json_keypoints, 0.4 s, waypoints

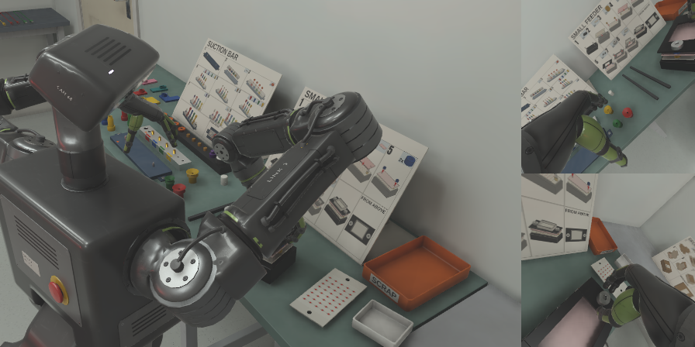R 394 -86 908, 0 0 -100, 35 -94 0, 36, tips 15 21 124, 24 73 126, 6 72 125, -10 41 65, -21 39 58. L 384 331 961, 1 0 -100, -91 42 0, 96, tips 15 12 123, 21 -106 124, 4 -106 125, -13 -107 122, -28 -104 102. Base. Camera -315 -624 1563, 66 56 -50, 67 -74 5
{"right": {"points": [393.7, -85.4, 1028.0, 384.1, -59.6, 907.9, 403.9, -111.9, 908.1], "thumb": [15.3, 21.5, 124.5], "index": [23.6, 72.8, 125.8], "middle": [5.9, 72.0, 125.3], "ring": [-9.5, 40.9, 64.6], "little": [-21.5, 39.2, 58.4]}, "left": {"points": [382.9, 330.9, 1080.9, 331.0, 355.6, 960.7, 436.2, 306.7, 961.2], "thumb": [15.1, 12.0, 123.1], "index": [21.1, -105.7, 124.2], "middle": [4.0, -106.2, 125.3], "ring": [-12.5, -106.9, 121.5], "little": [-28.1, -104.4, 102.2]}, "base": [0.0, 0.0, 0.000]}

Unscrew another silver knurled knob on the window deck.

{"right": {"points": [393.8, -80.8, 1025.6, 387.7, -64.4, 904.8, 403.5, -105.9, 906.6], "thumb": [15.8, 31.2, 122.5], "index": [23.2, 66.4, 124.3], "middle": [5.9, 66.7, 123.9], "ring": [-9.5, 39.9, 65.5], "little": [-21.0, 39.1, 58.5]}, "left": {"points": [383.0, 331.3, 1080.7, 331.0, 355.9, 960.5, 436.2, 307.0, 961.0]}, "base": [0.1, 0.2, 0.000]}
